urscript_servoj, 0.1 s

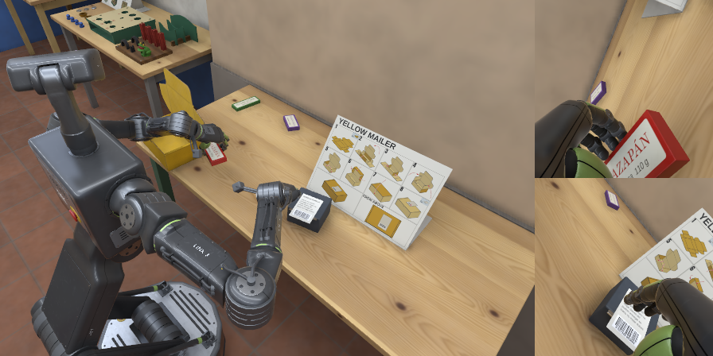R joints -33 92 27 130 72 -45 23, 402 -298 963, 7 3 -100, 90 42 8, 96, tips 15 -12 123, 21 106 124, 4 106 125, -12 107 121, -27 103 103. L joints 54 21 -60 124 19 -114 39, 440 74 959, 15 34 -93, -94 33 -3, 53, tips 15 -12 124, 21 -80 126, 4 -80 125, -12 -75 121, -27 -75 109. Torso joints 416. Base. Camera -150 -805 1808, 51 52 -69, 71 -70 0
servoj([-0.5689, 1.6005, 0.4645, 2.2701, 1.2569, -0.7860, 0.3957]) # right
rq_move(0) # right
set_thumb([0.015, -0.012, 0.123]) # right
set_index([0.021, 0.106, 0.124]) # right
set_middle([0.004, 0.106, 0.125]) # right
set_ring([-0.012, 0.107, 0.121]) # right
set_little([-0.027, 0.103, 0.103]) # right
servoj([0.9499, 0.3639, -1.0528, 2.1716, 0.3360, -1.9883, 0.6869]) # left
rq_move(115) # left
set_thumb([0.015, -0.012, 0.124]) # left
set_index([0.021, -0.080, 0.126]) # left
set_middle([0.004, -0.080, 0.125]) # left
set_ring([-0.012, -0.075, 0.121]) # left
set_little([-0.027, -0.075, 0.109]) # left
set_torso([0.416])
set_base([0.000, 0.000, 0.0000])

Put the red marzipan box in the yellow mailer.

servoj([-0.5689, 1.6013, 0.4644, 2.2703, 1.2561, -0.7858, 0.3968]) # right
set_little([-0.028, 0.105, 0.103]) # right
servoj([1.1798, 0.4956, -1.2765, 2.2566, 0.5647, -2.0315, 1.0437]) # left
rq_move(154) # left
set_thumb([0.015, -0.033, 0.121]) # left
set_index([0.020, -0.068, 0.124]) # left
set_middle([0.004, -0.073, 0.124]) # left
set_ring([-0.012, -0.073, 0.121]) # left
